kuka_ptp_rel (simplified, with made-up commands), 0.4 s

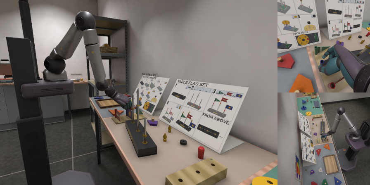R joints 60 52 16 123 -24 -36 32, 445 -232 69, 40 32 -86, 63 -78 0, 17, tips 15 25 124, 16 70 125, 6 44 74, -10 40 66, -21 39 59. Torso joints 801. Base. Camera -15 -1025 353, 57 80 -19, 82 -58 0

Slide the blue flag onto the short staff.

PTP_REL {A1 0.03, A2 0.12, A3 -0.03, A4 -0.06, A5 -0.05, A6 -0.06, A7 -0.02}
GRIP(9.5)
SET_thumb({thumb_x -0.4, thumb_y 2.4, thumb_z 0.0})
SET_index({index_x -0.3, index_y -4.4, index_z 0.1})
